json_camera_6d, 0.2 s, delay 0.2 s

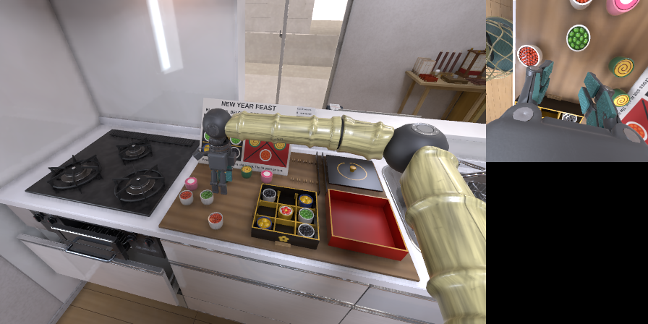R -72 73 762, 0 79 61, 22 -59 78, 58. Base. Camera 652, 0 -79 -61
{"arm": {"position": [-0.072, 0.073, 0.762], "rotation": [-0.975, -0.131, 0.177, 0.220, -0.592, 0.775], "gripper": 0.058}, "base": [0.000, 0.000, 0.000]}

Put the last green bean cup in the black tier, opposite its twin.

{"arm": {"position": [-0.135, 0.081, 0.790], "rotation": [-0.975, -0.137, 0.173, 0.220, -0.597, 0.771], "gripper": 0.058}, "base": [0.000, 0.000, 0.000]}
